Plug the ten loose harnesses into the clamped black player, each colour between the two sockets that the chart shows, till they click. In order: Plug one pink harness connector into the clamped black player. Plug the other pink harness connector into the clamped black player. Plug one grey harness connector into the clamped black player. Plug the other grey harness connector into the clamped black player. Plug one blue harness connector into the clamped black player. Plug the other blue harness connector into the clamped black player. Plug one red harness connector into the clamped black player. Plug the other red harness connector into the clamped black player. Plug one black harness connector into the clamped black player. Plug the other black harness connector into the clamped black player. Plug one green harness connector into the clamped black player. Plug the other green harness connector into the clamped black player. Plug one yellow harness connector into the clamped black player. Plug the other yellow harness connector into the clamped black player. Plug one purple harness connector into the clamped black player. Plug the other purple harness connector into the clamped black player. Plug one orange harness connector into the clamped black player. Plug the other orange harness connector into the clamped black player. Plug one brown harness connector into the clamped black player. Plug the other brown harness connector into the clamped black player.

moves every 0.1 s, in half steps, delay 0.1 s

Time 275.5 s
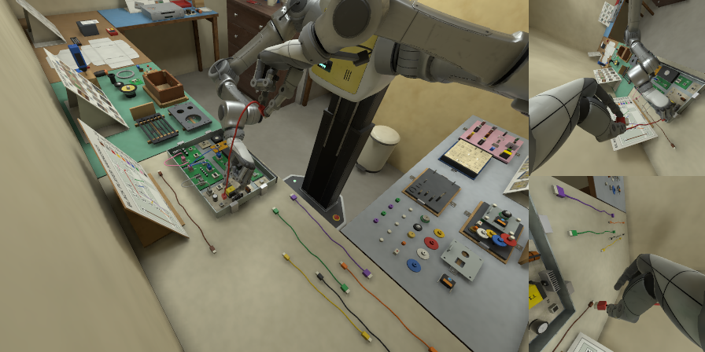C548 R484653374460572444581500442018t515526634i517575635m507547580r489544571e466622500 L505572363465591476557500417003t516464634i521439636m507451567r489453560e618537333

hold
L500498506
hold
L502498504
hold
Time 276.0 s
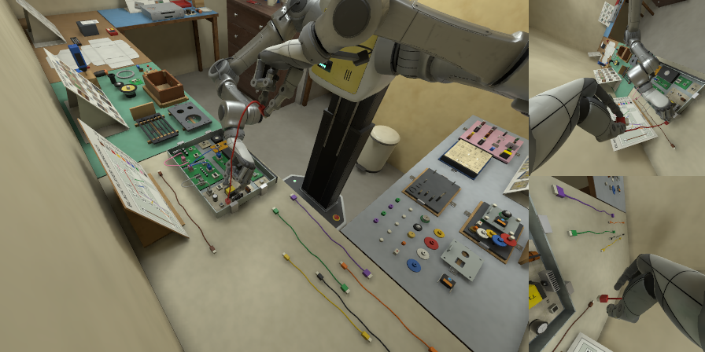C548 R484653374460572444581500442018t515526634i517575635m507547580r489544571e466622500 L505572364465591476557500418003t516464634i521439636m507451567r489453560e618537333

hold
Lt505480493
Lt505480493
Lt506480493
Lt506480493
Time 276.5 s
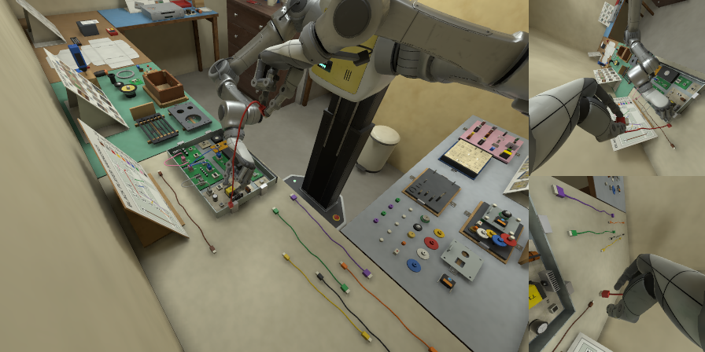C548 R484653374460572444581500442018t515526634i517575635m507547580r489544571e466622500 L505572364465591476557500418003t516464634i521438636m507451567r489453560e618537333

Lt506480493
Lt506480493
Lt506480493
Lt507480493
Lt507480493
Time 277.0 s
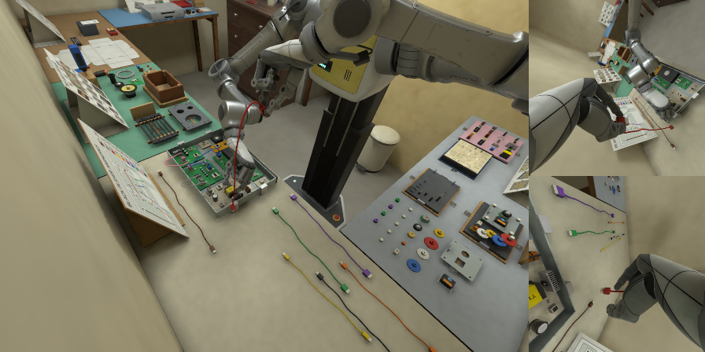C548 R484653374460572444581500442018t515526634i517575635m507547580r489544571e466622500 L505572364465591476557500418003t516464634i521438636m507451567r489453560e618537333

Lt507480493i500521491
Lt507480493
Lt508480494i502520492
Lt508480493i504519492
Lt508480493
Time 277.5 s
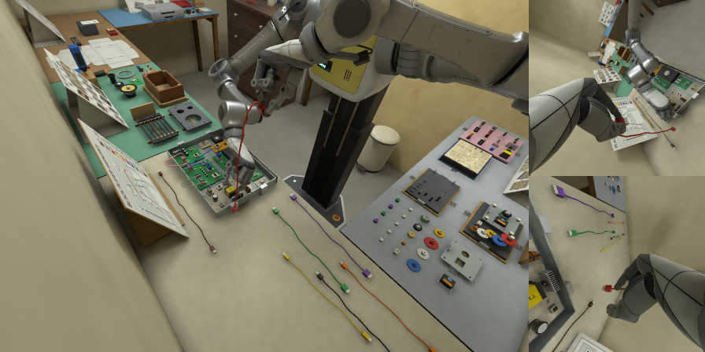C548 R484653374460572444581500442018t515526634i517575635m507547580r489544571e466622500 L505572364465591476557500418004t516465634i517438636m507451567r489453560e618537333

Lt508480493
Lt508480493i501520491
Lt508480493i501521491
Lt508480494i501520492
Lt508480494
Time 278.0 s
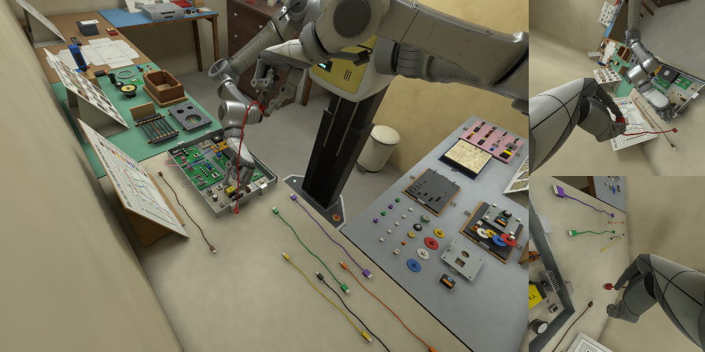C548 R484653374460572444581500442018t515526634i517575635m507547580r489544571e466622500 L505572364465591476557500418003t516464634i521438636m507451567r489453560e618537333

Lt508480493i500521491
Lt509480493i504520492
Lt509480493
Lt508481493
Lt508481494
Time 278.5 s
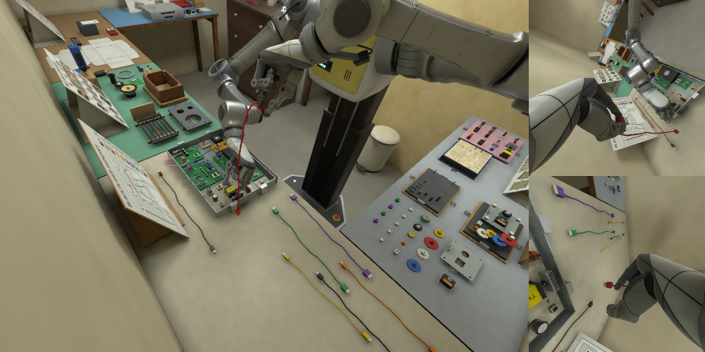C548 R484653374460572444581500442018t515526634i517575635m507547580r489544571e466622500 L505572364465591476557500418003t516464634i519438636m507451567r489453560e618537333

Lt508481493i502521491
Lt509481493
Lt509481493
Lt508481494
Lt508481494i502520492
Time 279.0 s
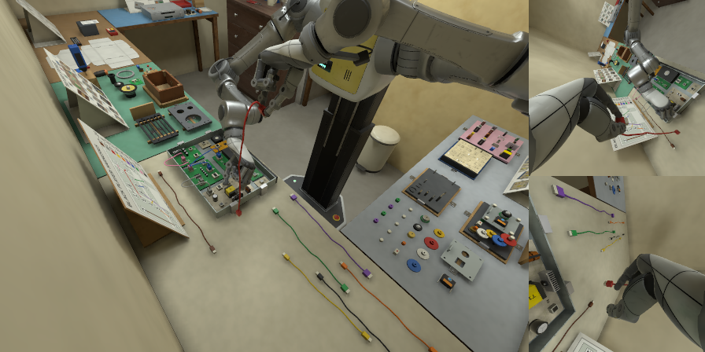C548 R484653374460572444581500442018t515526634i517575635m507547580r489544571e466622500 L505572364465591476557500418003t516464634i518438636m507451567r489453560e618537333

Lt509480494
Lt509480493
Lt509480493
Lt509480493
Lt509481493
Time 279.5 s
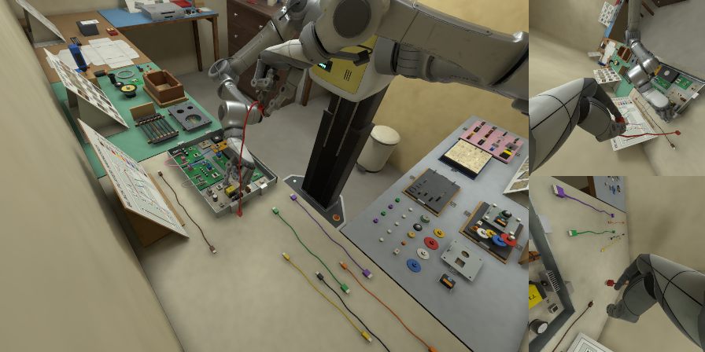C548 R484653374460572444581500442018t515526634i517575635m507547580r489544571e466622500 L505572364465591476557500418003t516464634i517438636m507451567r489453560e618537333

Lt509481493
Lt509481494
Lt508481494
Lt508481494
Lt508480494
